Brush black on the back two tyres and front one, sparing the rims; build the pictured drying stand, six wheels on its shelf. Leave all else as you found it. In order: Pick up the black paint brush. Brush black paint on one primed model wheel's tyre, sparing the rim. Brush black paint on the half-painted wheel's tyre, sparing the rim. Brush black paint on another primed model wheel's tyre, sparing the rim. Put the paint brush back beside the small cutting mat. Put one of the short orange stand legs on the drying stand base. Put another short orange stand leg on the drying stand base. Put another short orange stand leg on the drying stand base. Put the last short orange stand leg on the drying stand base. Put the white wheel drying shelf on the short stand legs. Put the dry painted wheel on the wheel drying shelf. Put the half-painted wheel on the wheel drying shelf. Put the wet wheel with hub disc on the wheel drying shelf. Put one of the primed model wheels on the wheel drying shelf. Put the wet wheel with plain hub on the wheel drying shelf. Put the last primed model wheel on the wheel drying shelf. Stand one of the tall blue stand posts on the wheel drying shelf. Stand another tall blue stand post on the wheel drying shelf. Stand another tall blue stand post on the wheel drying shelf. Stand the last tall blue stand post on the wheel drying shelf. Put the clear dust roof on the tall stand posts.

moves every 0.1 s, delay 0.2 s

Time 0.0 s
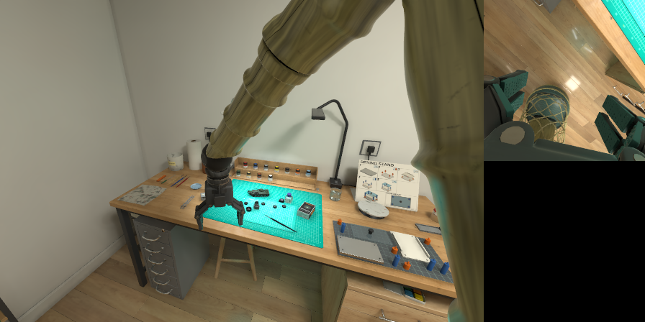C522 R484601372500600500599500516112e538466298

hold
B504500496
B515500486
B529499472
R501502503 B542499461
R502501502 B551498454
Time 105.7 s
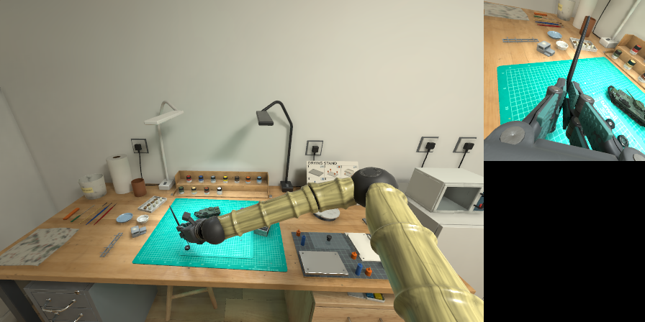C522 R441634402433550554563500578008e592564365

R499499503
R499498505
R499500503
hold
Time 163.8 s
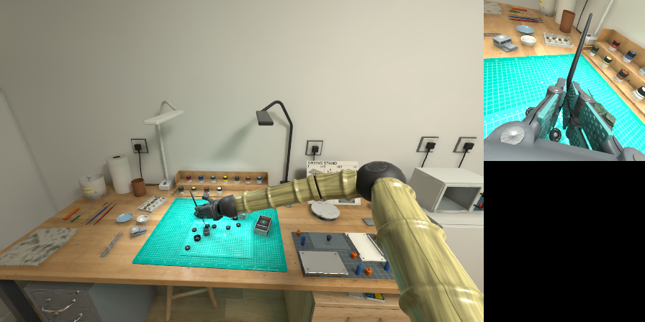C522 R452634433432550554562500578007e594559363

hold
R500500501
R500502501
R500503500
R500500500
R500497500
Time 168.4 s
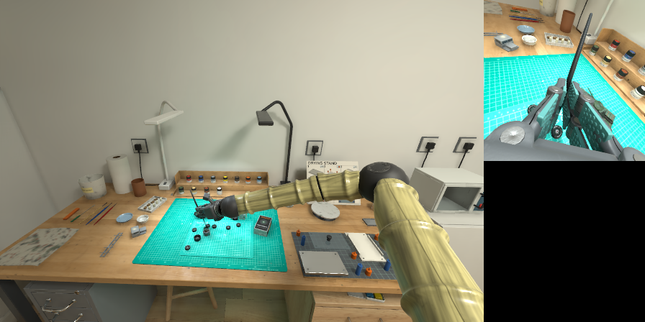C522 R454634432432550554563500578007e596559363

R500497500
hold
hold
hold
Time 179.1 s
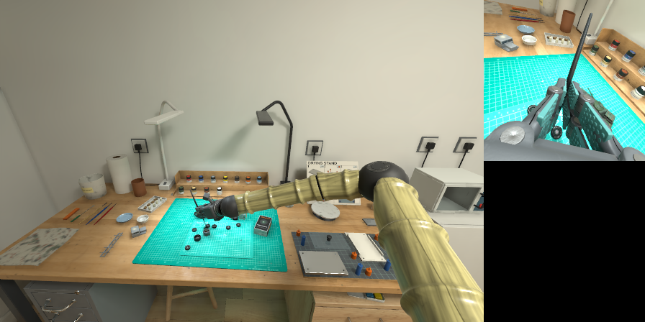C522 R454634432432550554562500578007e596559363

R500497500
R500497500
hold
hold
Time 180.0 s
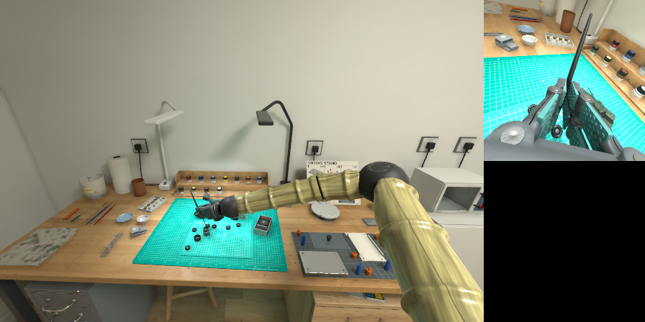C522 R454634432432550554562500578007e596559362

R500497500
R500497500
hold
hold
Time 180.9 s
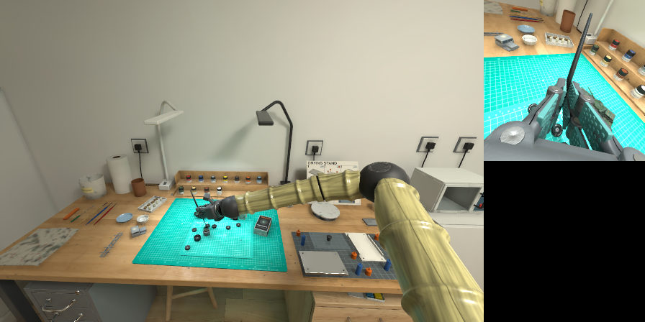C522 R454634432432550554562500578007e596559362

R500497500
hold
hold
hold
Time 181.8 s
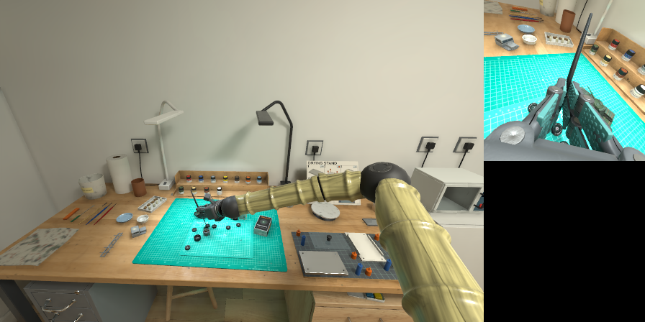C522 R454634432432550554562500578007e597559362

R500497500
hold
hold
hold
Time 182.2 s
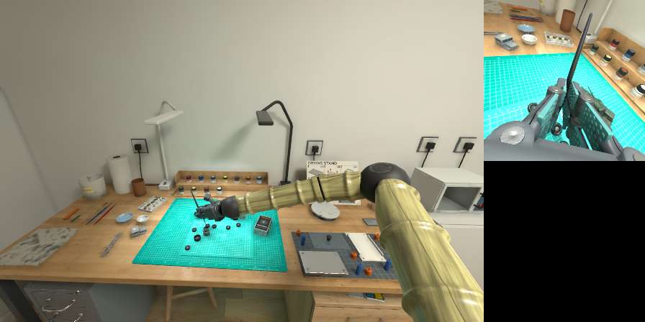C522 R454634432432550554562500578007e597560362

R501499499
R502500499
R501502500
R500503500
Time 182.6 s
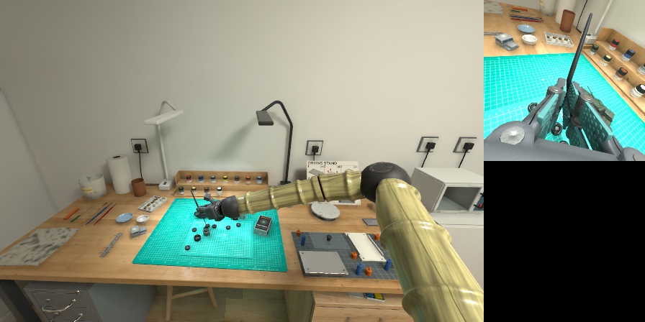C522 R455634432432550554562500578007e597559362

R499500500
R500497500
hold
hold
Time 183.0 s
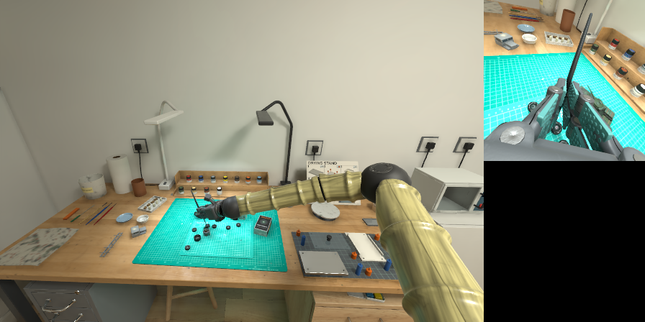C522 R455634432432550554562500578007e597560362

hold
R500499499
R501500499
R501502500
R501503500
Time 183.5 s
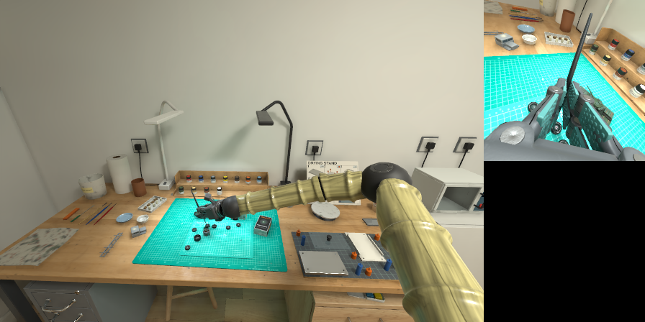C522 R455634432432550554562500578007e597559362

R500500500e499498500
R500497499e498496500
Re499498500
hold
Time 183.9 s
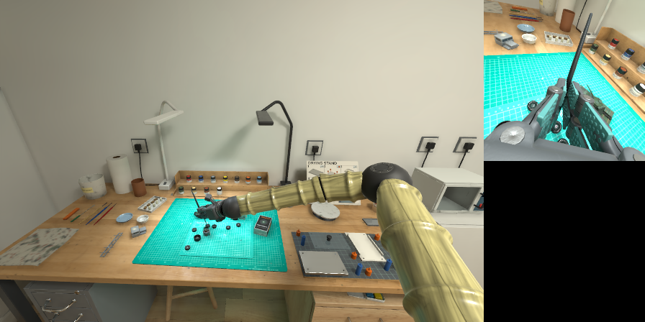C522 R455634432432550554562500578007e598560362

hold
R500499500
R501499500
R502502500
R501503500
R500500500
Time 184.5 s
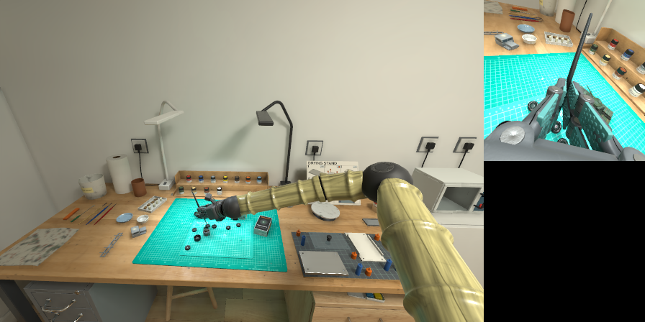C522 R456634432432550554562500578007e598559362

R499497500
hold
hold
hold
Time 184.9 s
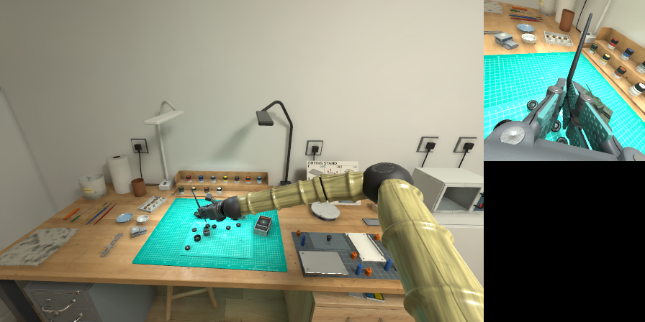C522 R456634432432550554562500578007e598559362

R503489497498502498500
R506481494495506495500e488453493
R511487489491514490500
R515498486487521487500
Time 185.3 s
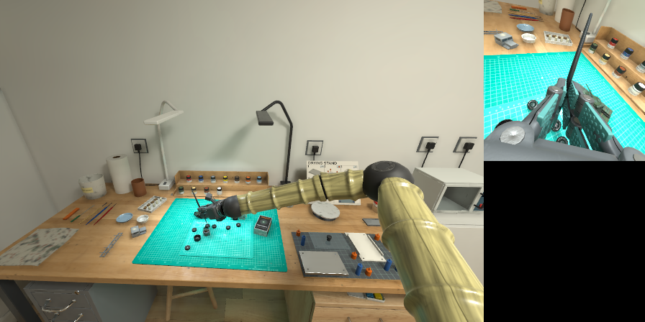C522 R456633431433551554563500577007e598556361

R516505486486525488500
R515507488487528490500
R513507488487529492500
R511506488487530494500
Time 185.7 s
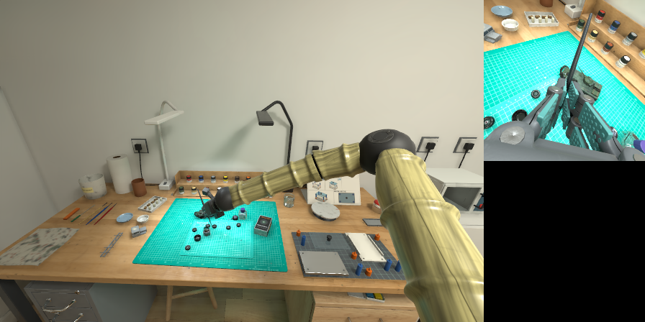C522 R462630426458569559582502557007e587534358

R511506487487530496500
R511506487487529497500
R511506488486529499500e482501503
R511507488486529500500e488506504
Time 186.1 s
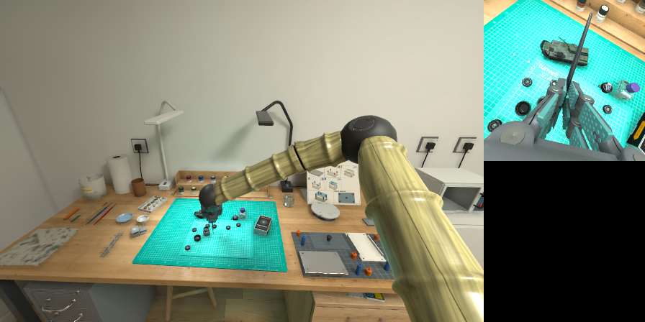C522 R468633421489583556599502516007e574528358

R511507487486529502500e492509505
R510507487487529503500e498510505
R510506487488529505500e503510504
R510507487488529506500e509512504
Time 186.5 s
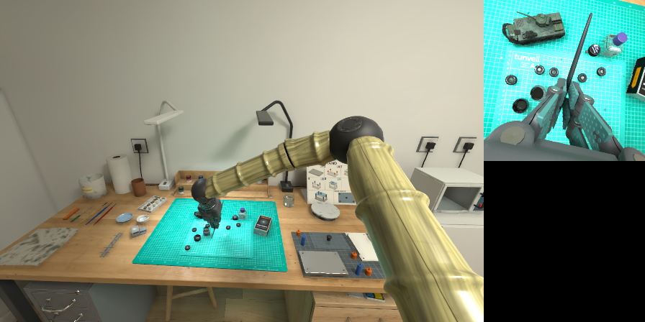C522 R472636417508591540598502478007e568529359

R510507488489529508500e514513503
R510507488490528509500e519512502
R510506488491529510500e523512501
R510506488493529509500e523508499
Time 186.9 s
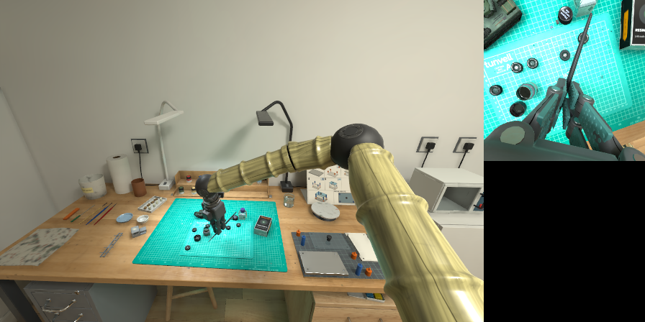C522 R477639411512598517579501438007e572534361

R510507488495530506500e519503497
R511507488498531504500e514497496
R511506488500531502500e510493495
R511505488500529500500e507492495
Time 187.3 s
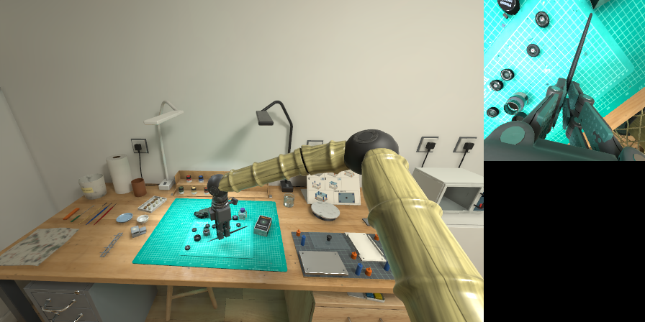C522 R482642405502600501538500408007e581537360

R508504491500522500500
R505503494500515500500
R504502496500512500500
R503502495500511500500
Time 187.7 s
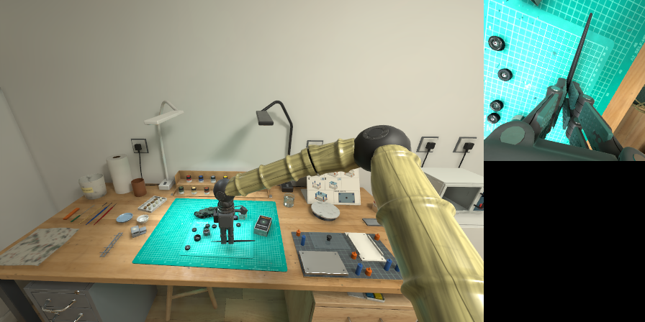C522 R486645400500600501497501400007e585533358

R503503494499511499500e477468491
R504506497500510499500e460452485
R503507499501509500500e460460486
R503508498500506500500e473477491
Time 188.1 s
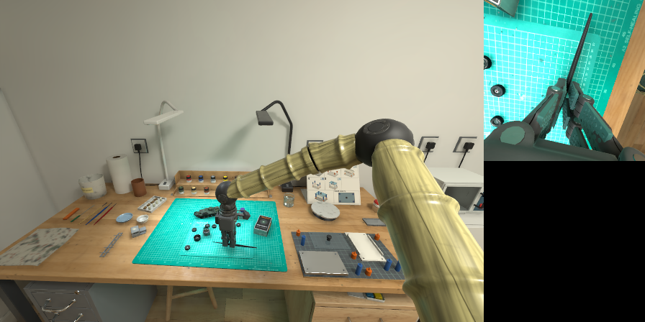C522 R488647398500600499479499402007e580526356

R503504500
hold
hold
hold
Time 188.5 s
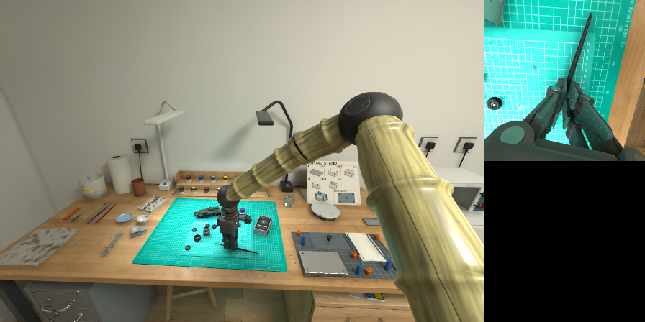C522 R489650397500600500470500404007e569515352

hold
R500503500e494498500
R500506500501500500500e490497499
R499504500e493498499
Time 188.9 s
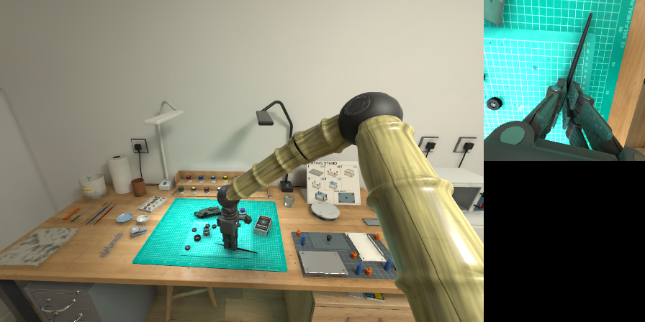C522 R489650397500600500471500404007e569515352

hold
hold
hold
R500500500500500500511
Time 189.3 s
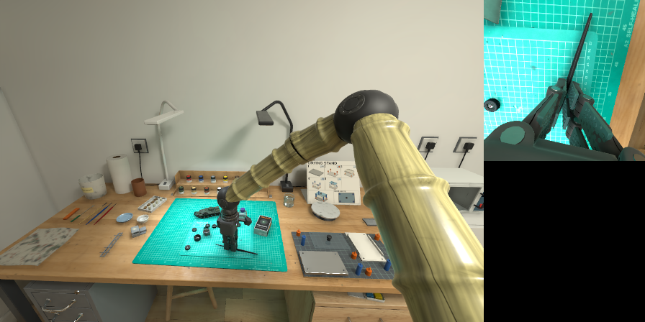C522 R489651397500600501471500404007e566514352

hold
hold
hold
hold
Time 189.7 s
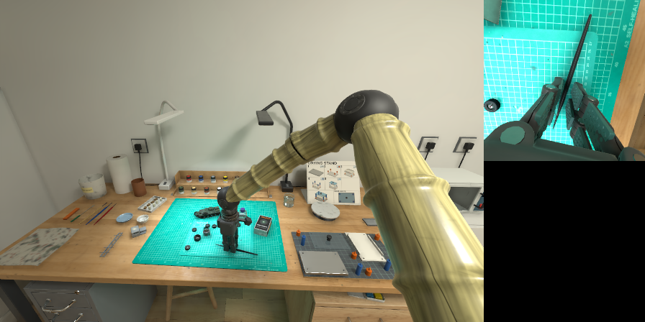C522 R489651397500600501471500404018e567514352

hold
R500486500500500500510e493485491
R504473501500498500500e489471482
R516472503500492500500e498472481
R529481506500486500500e511481485
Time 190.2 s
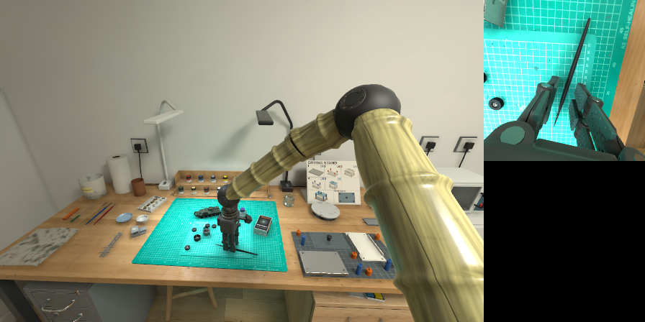C523 R489647397500600500471500404028e565511350

R538492510499483500500e526494492
R539498510499482500500e536504498
R538499509500482500500e540508499
R538499508500482499500e540509498
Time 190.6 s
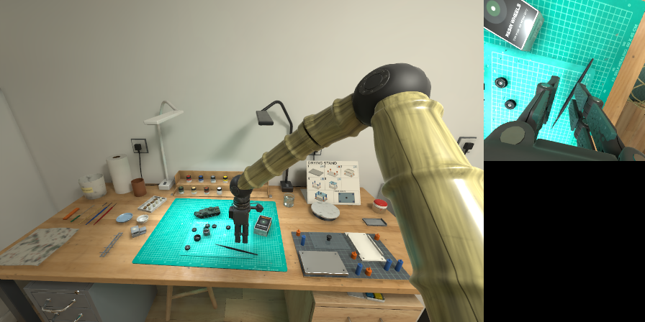C522 R501640400500600500489500401028e570503344

R539499508500482499500
R538500509500482500500
R538499508499482500500e538512494
R539499508499482500500e538514494
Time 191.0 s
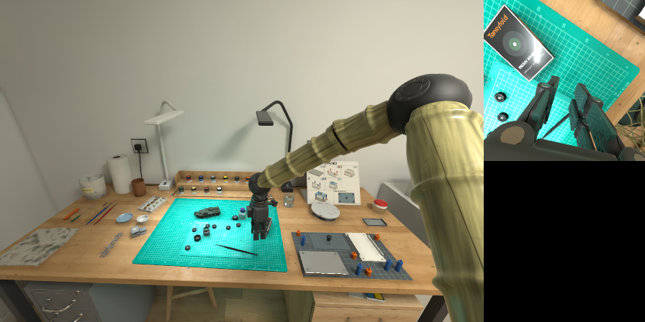C522 R518640404500600501517501401028e588507342

R539500509500482500500e536513493
R538500509500482499500e533512492
R538499508500482499500e532513491
R538499508500482500500e532513490
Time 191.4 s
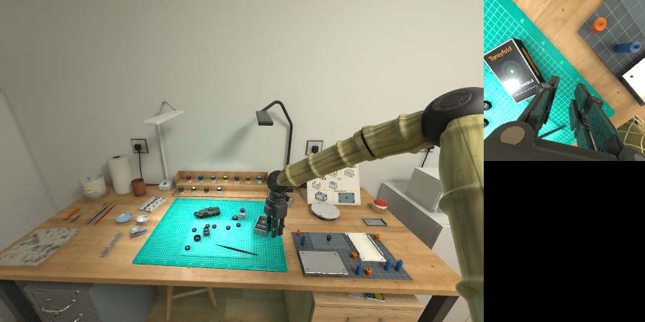C522 R537640409499600500547500412028e605513339

R539499509500482500500e530513490
R537499509500483500500e528513490
R532499508500485500500e523512491
R527499506500487499500e518510492
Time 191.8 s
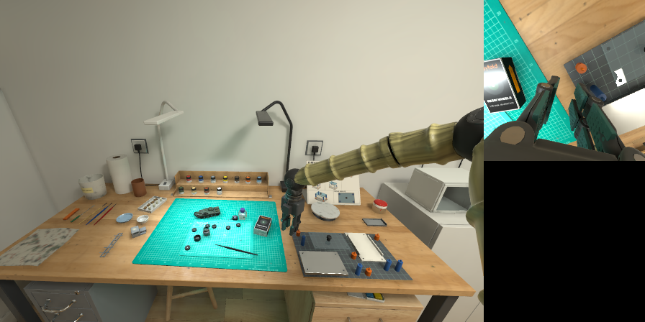C522 R555640413499600500570501428028e619519335

R515499503500493499500
hold
hold
hold
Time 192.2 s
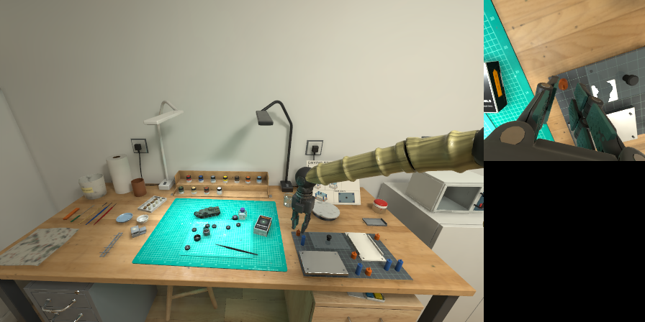C522 R564639415500600500580500440028e628523332

R499510502
R499519504
R499522503
R499519500
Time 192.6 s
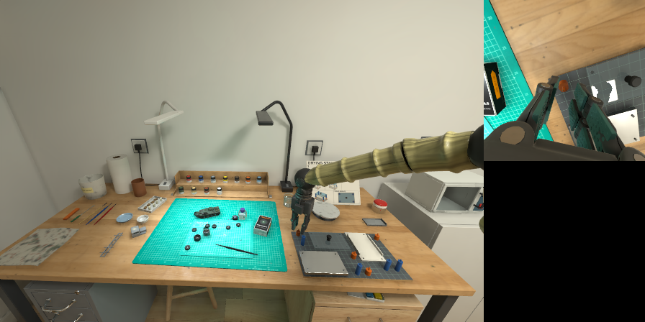C522 R564643416500600500580500439028e627524333

R500511499
hold
hold
hold
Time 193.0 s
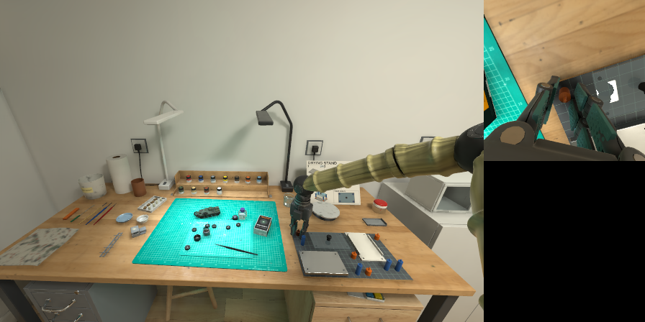C522 R564649416500600500580500439028e625526336

hold
R500500499500499500472
Re503503500
R499499500500500500500
hold
R499498500
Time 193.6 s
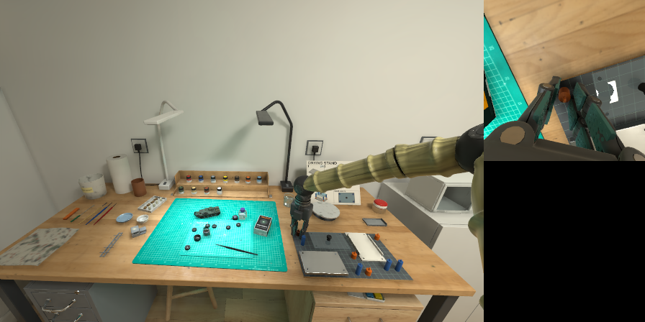C522 R564649416500600500580500440016e626527336

R499487499
R499474498
R499464494e507486486
R498464487e511486482
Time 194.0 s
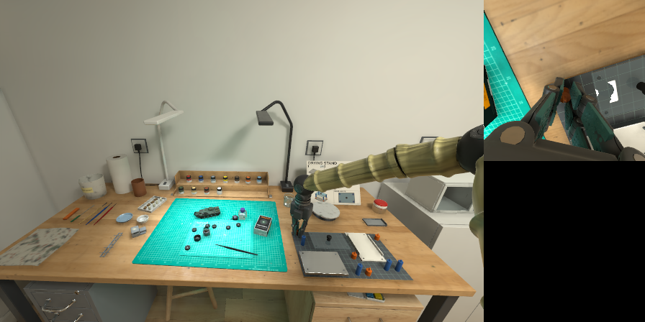C522 R564647416500600500580500440014e626526335

R497477472e512486480
R495493457e514488479
R495504452e514492481
R495511455e511495486
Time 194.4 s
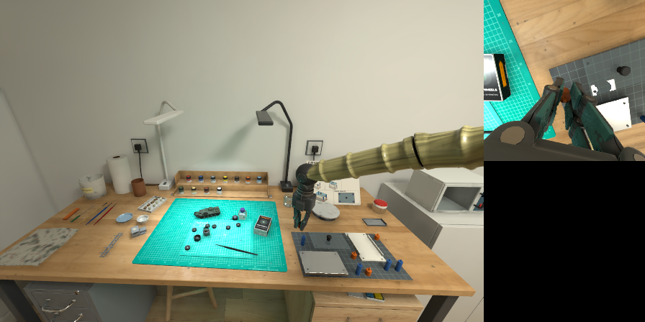C522 R564634409500600501580500440014e630519327

R497519471e505502496
R498523489e499507506
R499515498
R500505500
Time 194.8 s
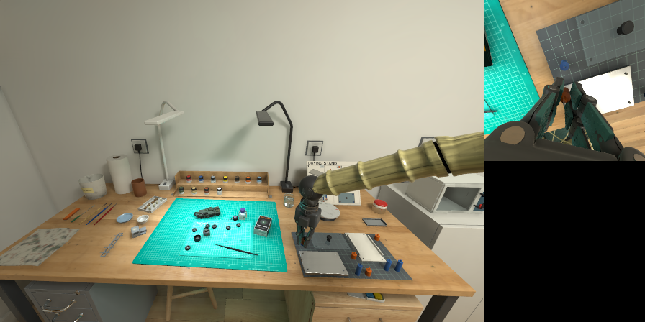C522 R562637393500600501580501440014e635517321

hold
hold
R499501497
R498502494
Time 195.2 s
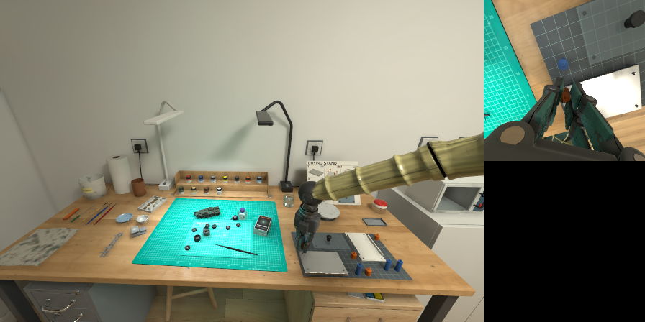C522 R562642391500600500580500440014e634518323

R498503494
R498504495
R499504497
R500503499
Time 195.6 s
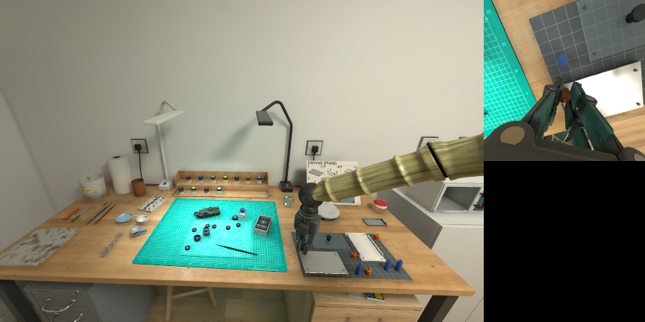C522 R561643390500600500580500440014e634518323

R500503500
R499504500
R499505500
R500504500
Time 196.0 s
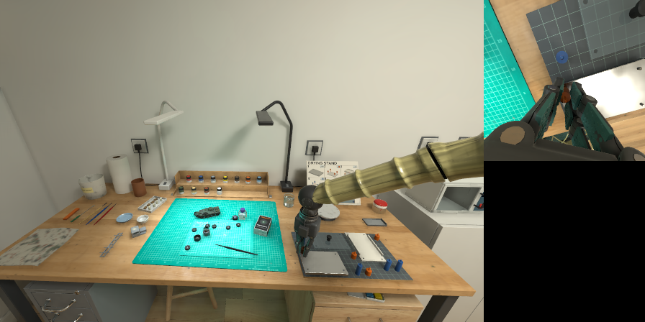C522 R561645389500600500580500440014e634518323

R500502500
hold
hold
R500502500500500500514
hold
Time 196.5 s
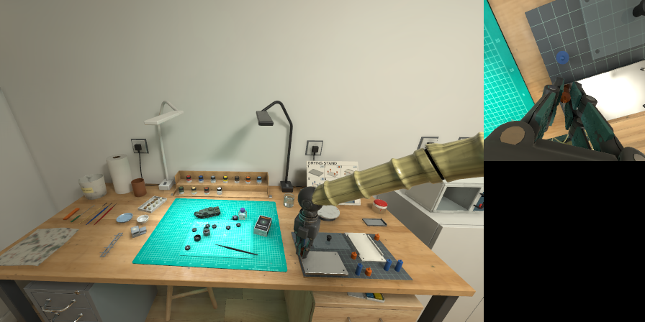C522 R561647389500600500580500440014e634519324

hold
hold
hold
hold
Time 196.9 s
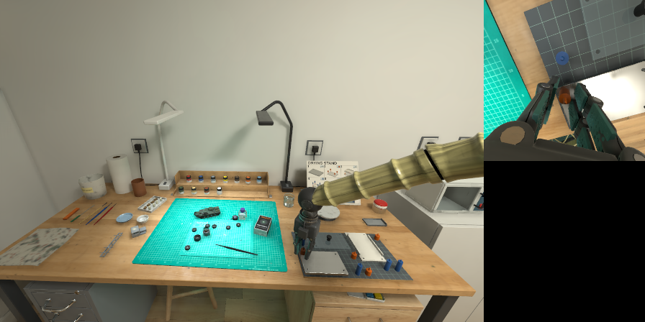C522 R561647389500600500580500440028e633519324

hold
R500487500e504498494
R502474500e507494488
R512470502500498500500e514495482
R525475506499495500500e521501479
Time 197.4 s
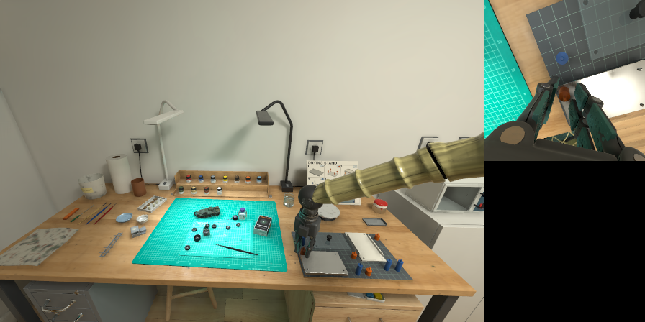C522 R561643389500600500580500440028e634518323

R537487509499492500500e526510480
R545498511500491500500e527516481
R548503511500491500500e526519482
R549503511500490499500e524519483
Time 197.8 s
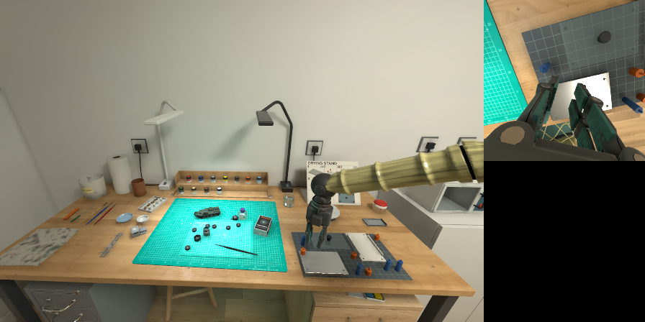C522 R574635392500600500585500447028e643520314

R548503511500490499500e522518484
R548503511500490499500e520519485
R549503512500490500500e518519486
R548503512500491500500e515517488
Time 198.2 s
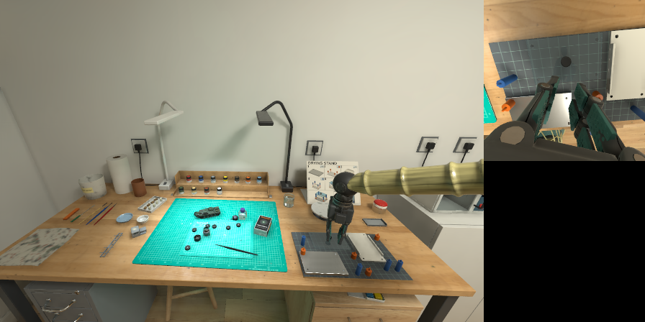C522 R596636397500600500592500461028e655528306

R548503511500491499500e513515489
R548503511500490499500e512516490
R548502512500490499500e510515492
R548502512500490499500e509515494
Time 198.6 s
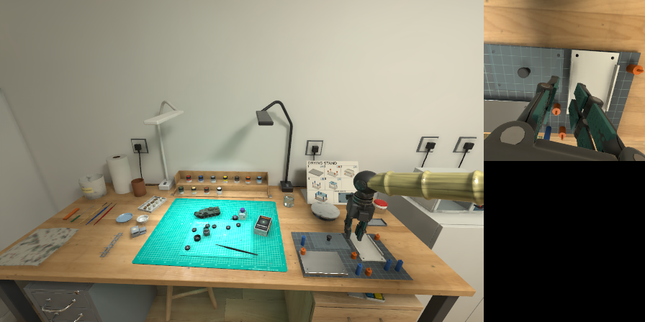C522 R618638402499600500597501475028e662536300

R547502511500490499500
R545503511501491499500
R537502509501493499500
R527501507500495499500
